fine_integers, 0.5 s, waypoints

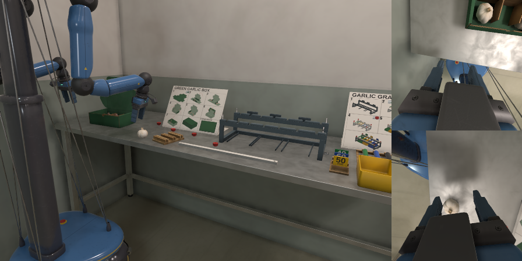R 323 -272 98, -4 26 -97, 99 16 0, 70. L 279 188 166, 20 -1 -98, -6 -100 -1, 55. Base. Camera -817 -1174 435, 87 41 -27, 43 -90 1
32260,-27229,9843,-18951,-22356,-2500,7012,27863,18805,16631,-31239,899,-3188,5531,0,0,0

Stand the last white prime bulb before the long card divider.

30088,-32248,9103,-18881,-22380,-2422,7012,27423,19014,16694,-31267,85,-3271,5531,1,44,2
